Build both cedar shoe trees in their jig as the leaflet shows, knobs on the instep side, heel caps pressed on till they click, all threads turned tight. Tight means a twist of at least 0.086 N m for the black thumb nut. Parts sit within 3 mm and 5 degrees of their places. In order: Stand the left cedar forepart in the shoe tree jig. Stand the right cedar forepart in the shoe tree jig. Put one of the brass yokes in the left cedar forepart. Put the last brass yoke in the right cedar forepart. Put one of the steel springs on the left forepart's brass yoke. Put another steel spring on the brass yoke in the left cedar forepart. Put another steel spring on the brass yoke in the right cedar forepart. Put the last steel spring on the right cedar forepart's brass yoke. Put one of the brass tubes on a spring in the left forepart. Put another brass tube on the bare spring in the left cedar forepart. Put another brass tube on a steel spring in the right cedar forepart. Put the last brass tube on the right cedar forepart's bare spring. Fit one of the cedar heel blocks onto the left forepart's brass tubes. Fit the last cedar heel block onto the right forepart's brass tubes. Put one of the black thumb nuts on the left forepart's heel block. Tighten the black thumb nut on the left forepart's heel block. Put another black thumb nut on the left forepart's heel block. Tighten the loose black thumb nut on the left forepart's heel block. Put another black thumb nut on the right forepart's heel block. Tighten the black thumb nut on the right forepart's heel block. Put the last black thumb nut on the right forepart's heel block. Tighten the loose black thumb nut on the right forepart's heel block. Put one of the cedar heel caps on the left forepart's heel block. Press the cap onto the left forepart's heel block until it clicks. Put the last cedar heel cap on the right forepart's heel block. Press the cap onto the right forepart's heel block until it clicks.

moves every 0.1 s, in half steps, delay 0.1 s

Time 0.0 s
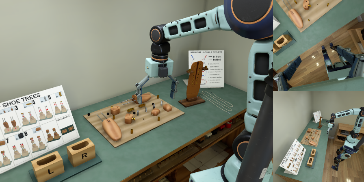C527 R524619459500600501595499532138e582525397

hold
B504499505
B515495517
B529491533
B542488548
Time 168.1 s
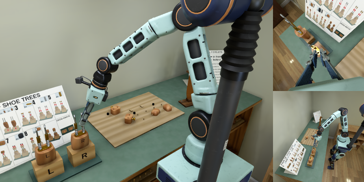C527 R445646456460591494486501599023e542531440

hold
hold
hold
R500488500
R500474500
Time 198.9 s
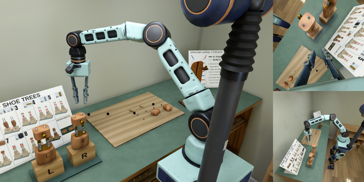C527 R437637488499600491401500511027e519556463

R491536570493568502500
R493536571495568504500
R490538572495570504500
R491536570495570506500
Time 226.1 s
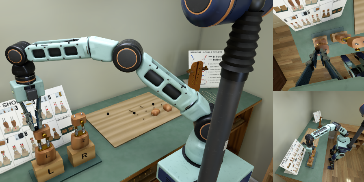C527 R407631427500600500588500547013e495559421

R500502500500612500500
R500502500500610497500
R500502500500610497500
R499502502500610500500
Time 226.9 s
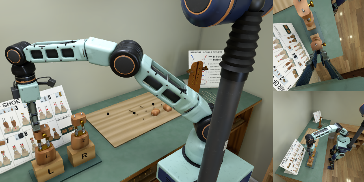C527 R407632427500600500542500409018e494559414

hold
R500498500500492500500
R500500500500452500500
R500500500500410500500
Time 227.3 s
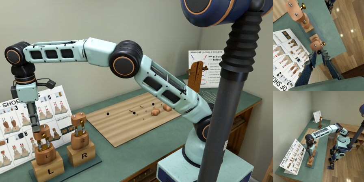C527 R407632428500600500545500411020e494559415

R500500500499392502500
R500500500499390502500
R500500500500388503500
R500498500502388501500
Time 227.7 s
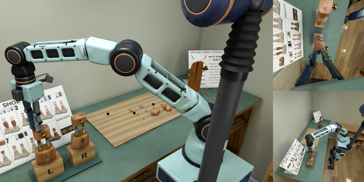C527 R407632428500600500596500471020e495558418

R500498500500390500500
R500500500500388500500
R500502500500390500500
R500500500499390502500e502502524
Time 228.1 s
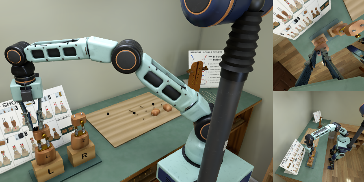C527 R407632428500600500590500543020e495559421

R500500500499388502500
R500500500500388500500
R501500498500390500500
R500500500500388500500
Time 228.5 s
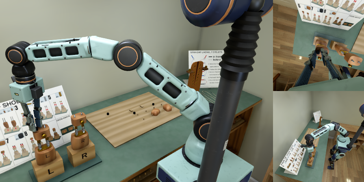C527 R407632427500600500517500599020e495560426

R499500502500390503500
R500500500500390503500
R501498498500390500500
R500500500500390500500
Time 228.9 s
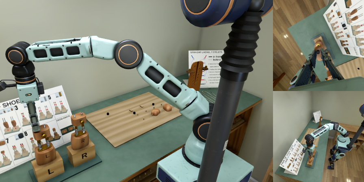C527 R407632427500600500446500584020e495560429

R497502500500390500500
R500500500500388500500
R500500500499390502500
R500500500500388503500
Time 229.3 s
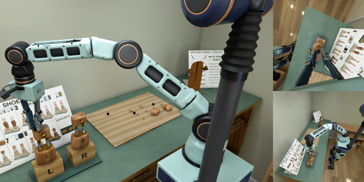C527 R407632427501600500401501516020e494562432

R500500500502390501500
R501500498500390500500
R500500500500390500500
R502500501499396502491
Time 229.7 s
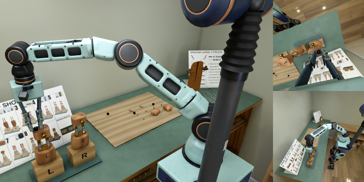C527 R407632427500600500429500429020e495563435

R500500500499436502500
R500500500500478500500
hold
hold
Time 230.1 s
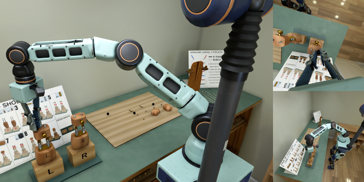C527 R407632427500600500463500407014e495564436

R500500500500500500497
hold
hold
R500500500500548500500
R500500500500596500500
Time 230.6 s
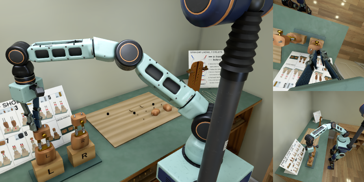C527 R407632427500600500450500413014e495564436

R500500500500612500500
R500500500501610498500e499496492
R500500500500610497500
R499500502500612500500
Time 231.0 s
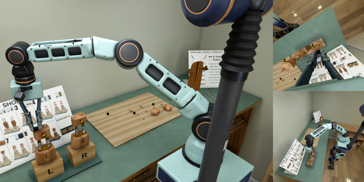C527 R407632427500600500402500480014e495562434

R500500500500610500500
R500500500500612500500
R499500502500612497500
R502500501500612497500
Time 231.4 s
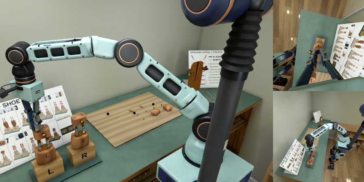C527 R407632427500600500420500560014e495561430

R500500500500610500500
R500500500500610500500
R500500500501612498500
R500500500501612498500
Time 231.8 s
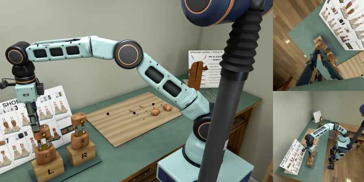C527 R407632427500600500491500600014e495559427

R500500500500612500500
R502500501500612500500
R500500503498612499500
R500502500498612499500
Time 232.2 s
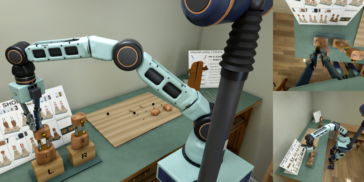C527 R407632427500600500561500579014e495558424

R500502500501610498500
R500502500501610498500
R499502502500610500500
R499502502500612500500
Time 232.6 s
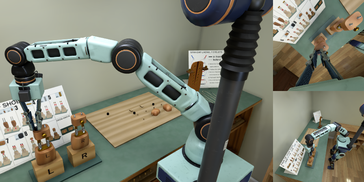C527 R407632427500600500600500496014e495558419

R500502500500612497500
R500502500500612497500
R500502500501610498500
R500502500500602500507
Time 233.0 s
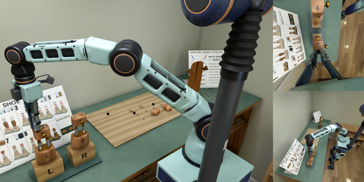C527 R407632427500600500564500423013e494559416

R500502500500564500500
R500500503500522500500
hold
R500500500500492500500
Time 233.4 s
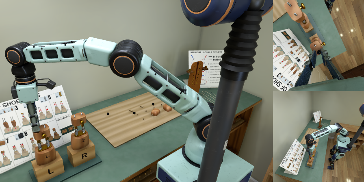C527 R407632428500600500539500408021e494559415

R500500500500452500500
R500500500502410501500
R500500500502392501500
R500500497500390500500
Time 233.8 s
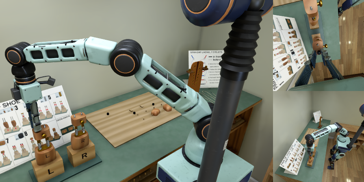C527 R407632428500600500582500443021e494558417

R498500499499390502500
R500500500499388502500
R502498501500388500500
R500498500500390500500
